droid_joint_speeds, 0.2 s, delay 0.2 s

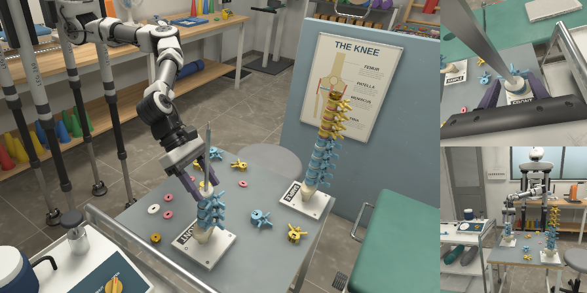R joints -14 92 100 72 126 61 -72, 971 -228 921, 69 0 -73, 0 -100 0, 57. Torso joints 651. Base. Camera 1281 -673 1407, -44 70 -56, 83 56 5

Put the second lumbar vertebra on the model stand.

[-0.17, 0.08, -0.02, 0.44, 0.06, 0.17, -0.22, 0.48, 0.000, 0.000, 0.000, 0.00]
